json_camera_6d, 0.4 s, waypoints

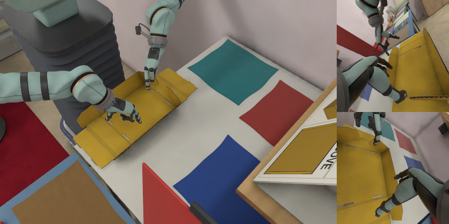R -138 24 830, -14 54 83, 99 10 10, 61, tips 13 -11 103, 12 89 104, 5 37 62. L -58 -111 914, -1 67 74, 19 -73 66, 46, tips 13 0 102, 13 -80 103, 5 -37 63. Base. Camera 780, -1 -58 -81
{"right": {"position": [-0.138, 0.024, 0.830], "rotation": [0.030, -0.836, 0.548, 0.990, 0.100, 0.098], "gripper": 0.061, "thumb": [0.013, -0.011, 0.103], "index": [0.012, 0.089, 0.104], "middle": [0.005, 0.037, 0.062]}, "left": {"position": [-0.058, -0.111, 0.914], "rotation": [-0.983, -0.147, 0.114, 0.185, -0.728, 0.660], "gripper": 0.046, "thumb": [0.013, 0.000, 0.102], "index": [0.013, -0.080, 0.103], "middle": [0.005, -0.037, 0.063]}, "base": [0.000, 0.000, 0.000]}

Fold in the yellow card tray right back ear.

{"right": {"position": [-0.143, 0.052, 0.811], "rotation": [0.284, -0.803, 0.524, 0.939, 0.344, 0.018], "gripper": 0.060, "thumb": [0.012, -0.011, 0.103], "index": [0.012, 0.090, 0.104], "middle": [0.005, 0.037, 0.062]}, "left": {"position": [-0.057, -0.088, 0.897], "rotation": [-0.984, -0.141, 0.107, 0.177, -0.770, 0.614], "gripper": 0.054, "thumb": [0.013, 0.006, 0.105], "index": [0.013, -0.085, 0.105], "middle": [0.005, -0.037, 0.063]}, "base": [0.000, 0.000, 0.000]}
